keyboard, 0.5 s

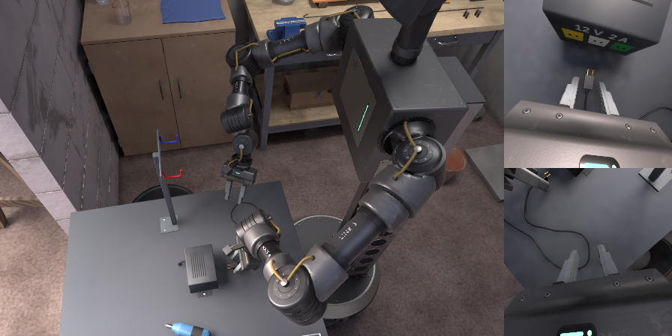R -25 1076 680, -17 87 -46, -94 0 34, 36. L -11 1119 462, -36 93 -7, -20 -1 98, 34. Camera 1975, 3 80 60, 100 -3 0

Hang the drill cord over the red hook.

R> a5 f33 s15 x8 L> d17 r64 s24
